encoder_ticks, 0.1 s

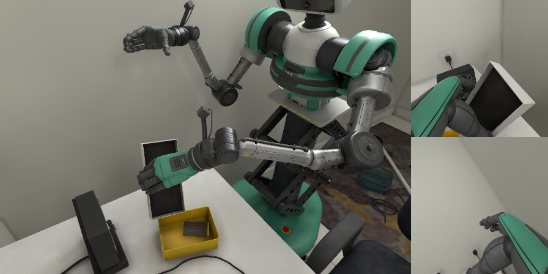R joints 36 8 5 126 30 -62 63, 582 -161 427, 59 79 -16, 80 -53 28, 96, tips 15 -12 123, 21 106 124, 4 106 125, -13 107 122, -28 104 102. L joints 65 33 -47 76 69 -51 24, 680 95 171, 3 -52 -85, -97 18 -14, 96, tips 16 12 123, 21 -105 125, 4 -96 126, -13 -96 122, -27 -93 108. Torso joints 216. Camera 862 578 667, -44 -67 -59, -84 54 1
2454,2136,2104,3482,2385,1343,2759,96,15,-12,123,21,106,124,4,106,125,-13,107,122,-28,104,102,2792,2421,1514,2918,2829,1467,2319,96,16,12,123,21,-105,125,4,-96,126,-13,-96,122,-27,-93,108,216

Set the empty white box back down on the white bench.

2454,2136,2104,3482,2385,1343,2759,96,15,-12,123,21,106,124,4,106,125,-13,107,122,-28,104,102,2803,2412,1496,2916,2841,1458,2219,83,14,-4,127,21,-98,127,4,-90,125,-12,-95,122,-27,-94,107,216
